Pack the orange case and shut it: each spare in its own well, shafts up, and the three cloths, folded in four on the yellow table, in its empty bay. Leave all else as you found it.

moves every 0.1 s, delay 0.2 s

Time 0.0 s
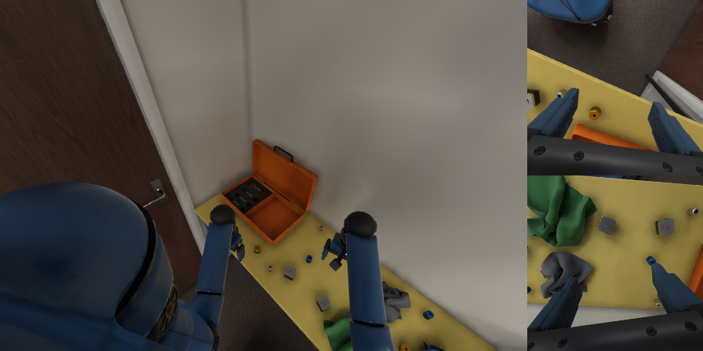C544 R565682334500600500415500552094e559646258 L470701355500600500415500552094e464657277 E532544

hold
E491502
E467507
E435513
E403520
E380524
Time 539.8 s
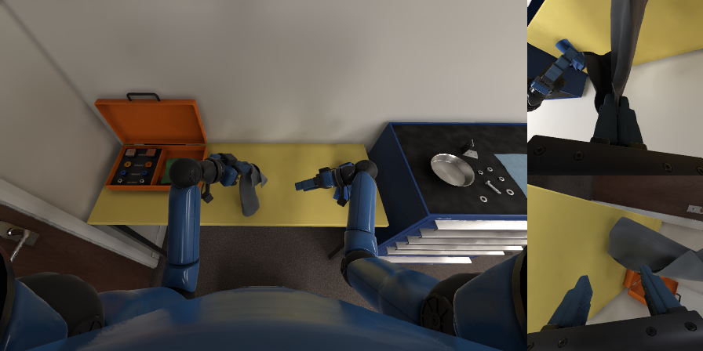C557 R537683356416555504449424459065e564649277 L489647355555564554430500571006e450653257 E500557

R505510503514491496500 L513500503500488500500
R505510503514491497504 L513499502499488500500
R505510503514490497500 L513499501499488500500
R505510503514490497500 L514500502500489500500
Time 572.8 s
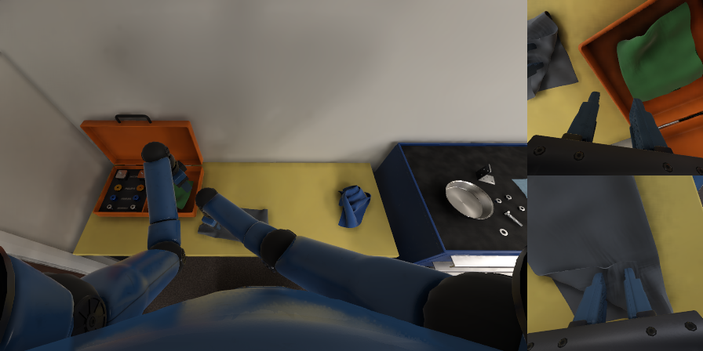C557 R456721334500600500461500408026e513633285 L423692362507599508423500564042e440647282 E500557

hold
R500500500500500500494
hold
hold
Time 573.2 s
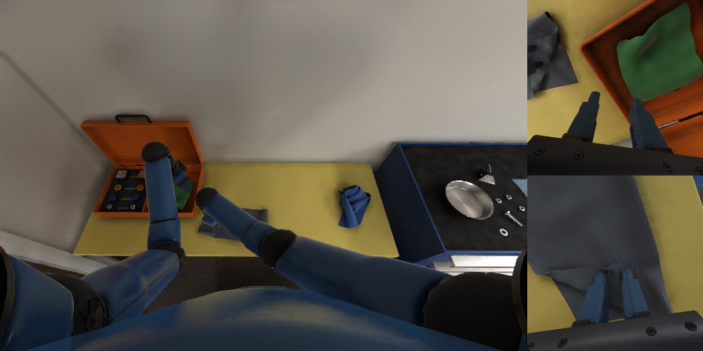C557 R456721334500600500461500408016e513633285 L423692362507599508423500564042e440647282 E500557

R500500500500500500496
hold
R500500500500500500494
R500500500500500500494
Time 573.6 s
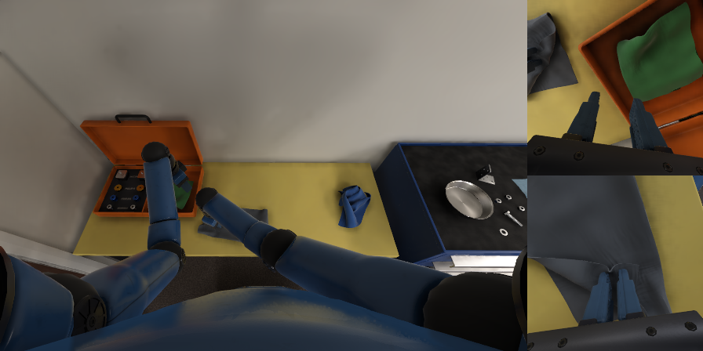C557 R456721334500600500461500408012e513633286 L423692362507599508423500564042e440647282 E500557

hold
hold
hold
L500500501
hold
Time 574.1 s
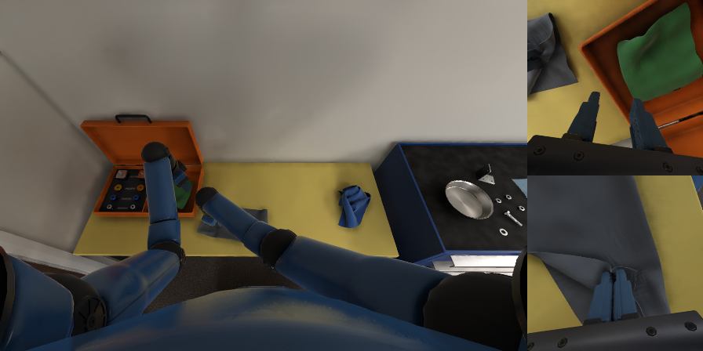C557 R456720334500600500461500408006e513633286 L423692362507599508423500564042e439647282 E500557

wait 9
R501502499500500500490
hold
R500502500
hold
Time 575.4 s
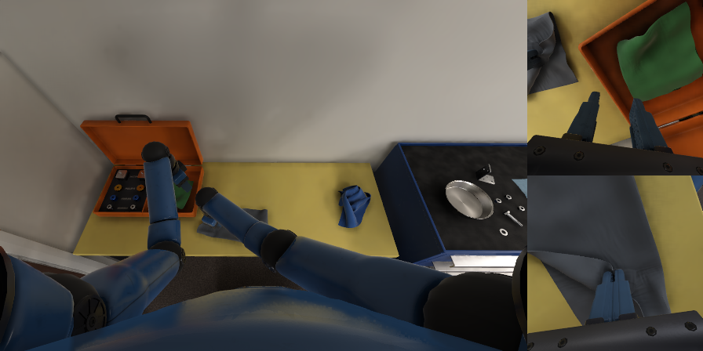C557 R456721334500600500461500408003e513633285 L423692363507599508423500564042e440647282 E500557

hold
hold
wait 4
R502494498
R505488497
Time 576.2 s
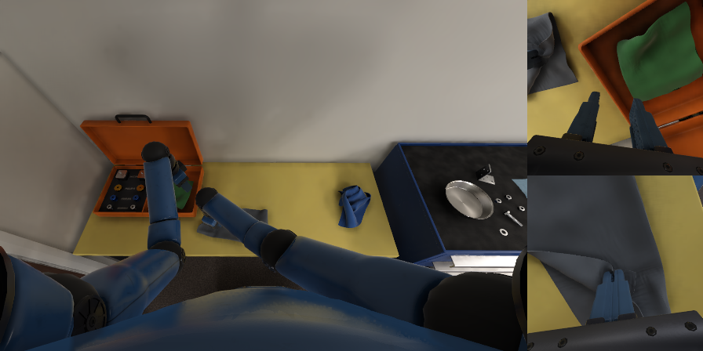C557 R456721334500600500461500408002e513633285 L423692363507599508423500564042e440647282 E500557

R507484497
R509484497
R512487496500499501500
R514490496500497501500
